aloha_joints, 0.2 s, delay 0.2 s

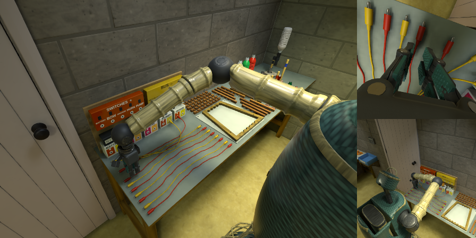R joints 98 -8 68 83 -79 -70 -9, 634 326 45, 0 -2 -100, 99 11 0, 20. Torso joints 620. Camera 100 458 762, 63 -46 -63, -59 -81 1
[1.708, -0.135, 1.193, 1.453, -1.379, -1.215, -0.153, 0.18, 0.620]

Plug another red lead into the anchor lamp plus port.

[1.690, -0.145, 1.163, 1.451, -1.391, -1.185, -0.142, 0.18, 0.620]
